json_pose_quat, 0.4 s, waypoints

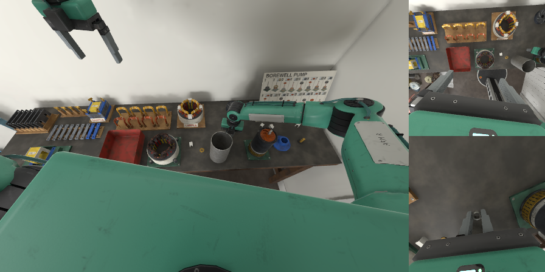R 552 -59 58, 0 -1 -100, -5 -100 1, 20. L 460 386 525, 0 0 -100, 0 -100 0, 110. Base. Camera 122 14 749, 49 9 -87, 18 -98 0
{"right": {"position": [0.552, -0.059, 0.058], "rotation": [0.006, 1.000, -0.027, -0.001], "gripper": 0.020}, "left": {"position": [0.460, 0.386, 0.525], "rotation": [0.002, 1.000, 0.000, -0.001], "gripper": 0.110}, "base": [0.000, 0.000, 0.000]}

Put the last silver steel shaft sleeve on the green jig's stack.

{"right": {"position": [0.546, -0.091, 0.153], "rotation": [0.003, 0.999, 0.035, -0.004], "gripper": 0.011}, "left": {"rotation": [0.001, 1.000, 0.000, 0.000]}}
